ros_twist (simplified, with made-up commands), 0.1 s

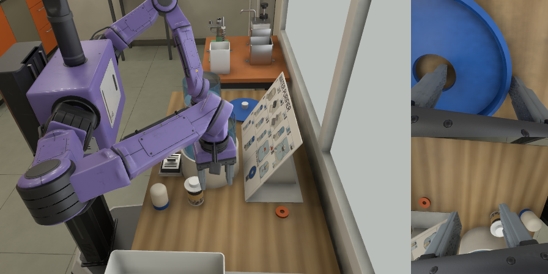R 429 -334 251, 0 0 -100, -99 -12 0, 58. L 409 186 15, 0 0 -100, 92 -39 0, 94. Base. Camera 394 -883 850, 2 77 -63, 100 -7 -5

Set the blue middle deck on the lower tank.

right_twist: {linear: {x: 0.000, y: 0.000, z: 0.000}, angular: {x: 0.00, y: 0.00, z: 0.00}}
right_gripper: {position: 0.058}
left_twist: {linear: {x: 0.000, y: 0.000, z: -0.003}, angular: {x: 0.00, y: 0.00, z: 0.00}}
left_gripper: {position: 0.054}
cmd_vel: {linear: {x: 0.000, y: 0.000}, angular: {z: 0.00}}
